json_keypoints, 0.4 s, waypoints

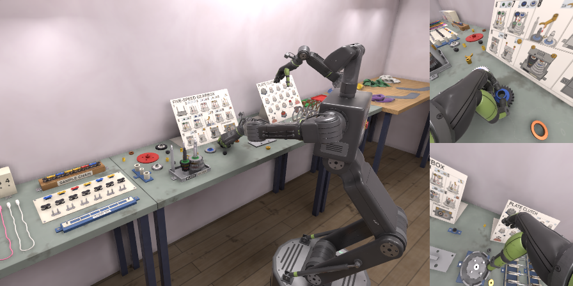R 456 -432 323, 9 15 -98, 86 -51 0, 96, tips 15 -12 123, 21 106 124, 4 106 125, -13 107 122, -28 104 102. L 642 -67 6, 33 -34 -88, -72 -70 0, 10, tips 19 -29 106, 18 -65 107, 6 -44 67, -10 -40 59, -21 -39 54. Base. Camera -148 1351 769, 47 -78 -42, -86 -52 -1
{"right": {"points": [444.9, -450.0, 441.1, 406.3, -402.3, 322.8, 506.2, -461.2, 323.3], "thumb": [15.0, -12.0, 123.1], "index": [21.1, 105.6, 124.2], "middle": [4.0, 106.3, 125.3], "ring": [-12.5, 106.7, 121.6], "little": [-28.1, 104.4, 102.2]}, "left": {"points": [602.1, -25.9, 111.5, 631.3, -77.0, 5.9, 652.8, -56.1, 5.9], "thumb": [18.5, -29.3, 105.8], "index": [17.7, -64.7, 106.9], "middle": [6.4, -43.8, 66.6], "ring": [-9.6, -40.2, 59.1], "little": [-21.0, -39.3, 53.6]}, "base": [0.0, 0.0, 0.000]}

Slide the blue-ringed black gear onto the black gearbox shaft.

{"right": {"points": [445.5, -450.2, 440.8, 406.8, -402.6, 322.5, 506.8, -461.5, 323.0]}, "left": {"points": [602.7, -26.0, 122.9, 635.2, -73.5, 17.2, 649.5, -59.5, 17.2], "thumb": [18.4, -38.9, 101.9], "index": [19.2, -55.4, 103.4], "middle": [6.4, -43.8, 63.1], "ring": [-9.6, -40.7, 57.4], "little": [-20.8, -39.9, 52.0]}, "base": [-0.3, 0.0, 0.001]}
